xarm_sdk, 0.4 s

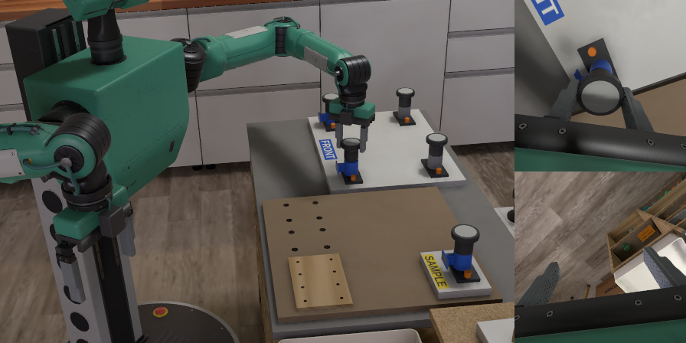R 423 -511 331, 0 0 -100, 0 100 0, 110. L 470 417 111, -1 -1 -100, 100 -3 0, 55. Base. Camera 1037 -1128 942, -42 77 -48, 89 46 -5
right.set_servo_cartesian([423.5, -511.0, 330.8, 179.9, -0.1, -180.0])
right.set_gripper_position(850)
left.set_servo_cartesian([469.8, 416.6, 111.4, -179.7, 0.5, 88.1])
left.set_gripper_position(422)
base.move(0.0, 0.0, 0.0)

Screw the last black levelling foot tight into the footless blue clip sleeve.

right.set_servo_cartesian([423.7, -511.0, 330.8, 179.9, -0.1, -180.0])
left.set_servo_cartesian([470.6, 416.8, 110.6, -180.5, 0.5, 39.8])
left.set_gripper_position(336)
